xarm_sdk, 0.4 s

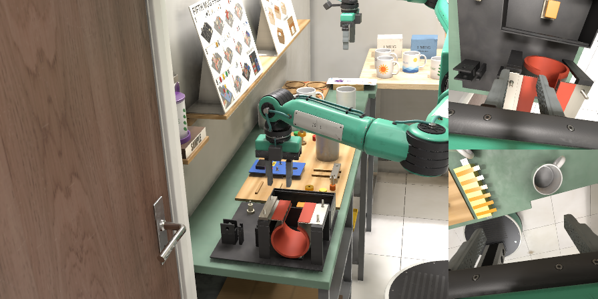R 516 -396 307, 0 0 -100, 0 -100 0, 110. L 500 567 171, 1 0 -100, -100 -9 -1, 38. Base. Camera 69 1851 849, 38 -84 -39, -92 -38 -7
right.set_servo_cartesian([516.5, -396.4, 306.9, 180.0, 0.1, 0.0])
right.set_gripper_position(850)
left.set_servo_cartesian([499.7, 566.5, 171.3, -179.6, -0.1, -84.8])
left.set_gripper_position(296)
base.move(0.0, 0.0, 0.0)

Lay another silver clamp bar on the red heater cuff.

right.set_servo_cartesian([516.5, -396.6, 306.8, 180.0, 0.0, 0.0])
left.set_servo_cartesian([483.7, 455.4, 182.5, -179.8, -0.3, -84.8])
base.move(0.0, 0.1, 0.0)
